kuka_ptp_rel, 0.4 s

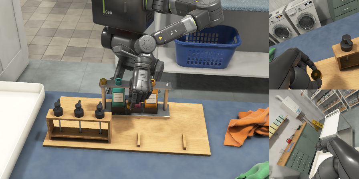R joints 118 49 -67 118 -128 93 -25, 497 -187 536, 83 53 -18, 50 -85 -17, 96, tips 15 -12 123, 21 106 124, 4 106 125, -13 107 122, -28 104 102. L joints 116 53 -122 98 64 -56 93, 581 303 141, 13 -21 -97, -85 -52 -1, 12, tips 15 -27 124, 15 -63 125, 6 -45 63, -10 -42 56, -22 -42 51. Torso joints 294. Base. Camera 1506 694 933, -75 -31 -59, -40 92 3

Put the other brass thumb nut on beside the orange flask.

R: PTP_REL {A1 0.10, A2 -0.07, A3 0.05, A4 -0.18, A5 0.06, A6 0.01, A7 -0.13}
L: PTP_REL {A1 11.44, A2 11.23, A3 -0.76, A4 13.82, A5 0.75, A6 -15.92, A7 7.17}
L: GRIP(0.0)
SET_torso({t1 -1.0})
